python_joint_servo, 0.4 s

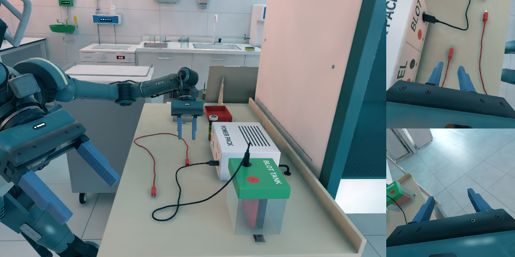R joints 119 70 -90 128 -117 90 -109, 474 -320 1107, 77 -23 -60, -29 -96 0, 79. L joints 62 52 -42 85 -85 94 -51, 521 273 929, 9 -50 -86, -98 -19 1, 36. Torso joints 310. Base. Camera 648 -622 1344, -11 91 -39, 99 13 4
right.servo_j([2.072, 1.225, -1.565, 2.229, -2.035, 1.564, -1.903])
right.gripper.move(0.079)
left.servo_j([1.079, 0.905, -0.740, 1.487, -1.486, 1.645, -0.890])
left.gripper.move(0.036)
torso.move(0.310)
base.move(0.000, 0.000, 0.000)

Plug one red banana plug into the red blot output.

left.servo_j([1.050, 0.857, -0.763, 1.490, -1.518, 1.587, -0.877])
